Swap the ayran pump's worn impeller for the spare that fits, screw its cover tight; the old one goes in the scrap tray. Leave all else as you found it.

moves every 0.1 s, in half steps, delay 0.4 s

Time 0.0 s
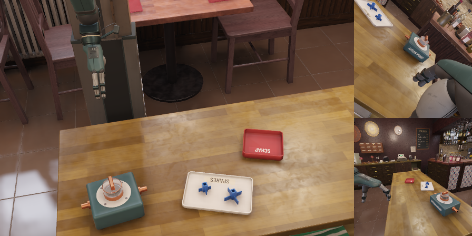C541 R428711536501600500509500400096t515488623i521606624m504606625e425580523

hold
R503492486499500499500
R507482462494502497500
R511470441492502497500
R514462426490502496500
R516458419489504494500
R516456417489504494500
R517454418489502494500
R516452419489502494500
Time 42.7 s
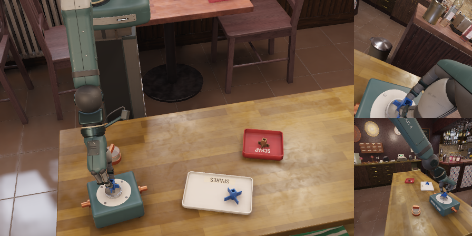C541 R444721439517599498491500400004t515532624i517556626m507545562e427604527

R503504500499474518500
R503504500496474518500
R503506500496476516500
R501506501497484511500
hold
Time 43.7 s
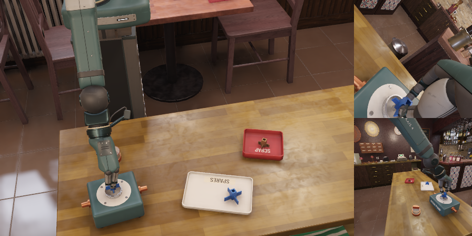C541 R445721439490599497529500404004t516532625i517556626m507545562e429605527

R496536504493502496500t505537481i507465479m500501499
R497538503496502499500
R497538503499502499500
R496538504t504537482i508464478
R494540503
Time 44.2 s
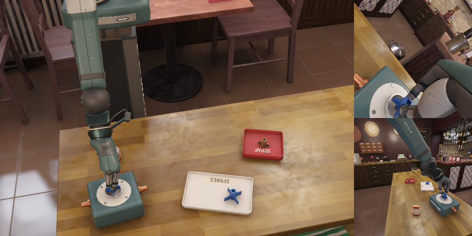C541 R445724439490599489530493405002t516533624i516556625m506545564e429607526

hold
hold
R497520503t502519494i504480492
R499504501t500499500i500499500
R499500501t500498500i500502500
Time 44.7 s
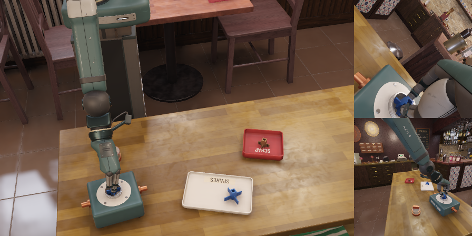C541 R445726439491599488529491405002t515534623i516556626m507545563e429608526

R497498500t500496500i499504500
R496480499t500490500i499511499m500500502
R493462499t500478500i500525498m500498506
R489458497t500470501i499533499m500499504
R486464497500502500500t500468500i500534499m500499507
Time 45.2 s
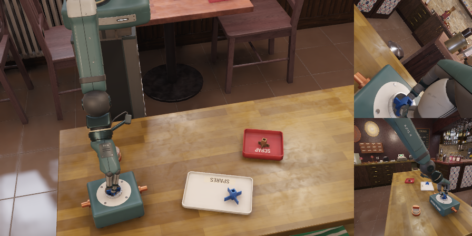C541 R445726439491599489529492405006t515531624i516560626m507545563e429607526

R492480497m500500506
Rt500485498i501513498
R500500500
Rm500500501
hold
